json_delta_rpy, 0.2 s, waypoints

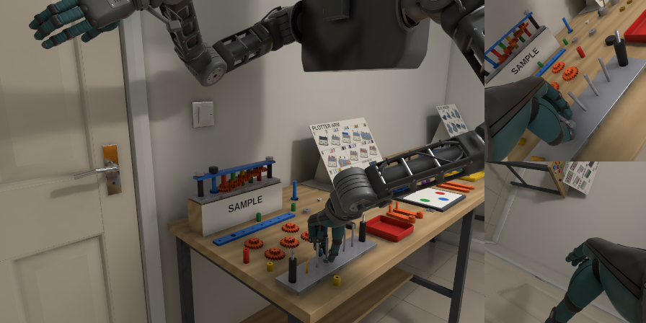R 744 -135 534, 53 -72 -44, 75 64 -15, 96, tips 15 -12 123, 21 106 124, 4 106 125, -13 107 122. L 287 131 37, 0 0 -100, 33 94 0, 18, tips 15 -30 124, 23 -63 126, 6 -63 126, -10 -42 59. Base. Camera 923 579 451, -62 -75 -23, -77 64 -2

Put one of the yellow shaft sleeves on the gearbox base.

{"right": {"position": {"x": 0.1, "y": 0.4, "z": -0.2}}, "left": {"position": {"x": 1.0, "y": -0.5, "z": 28.4}, "grip": 0.20, "thumb": {"thumb_x": 0.1, "thumb_y": 0.2, "thumb_z": 0.0}, "index": {"index_x": 1.1, "index_y": -2.1, "index_z": 0.0}, "middle": {"middle_x": 0.0, "middle_y": -2.1, "middle_z": 0.0}, "ring": {"ring_x": 0.0, "ring_y": 1.1, "ring_z": 5.2}}}
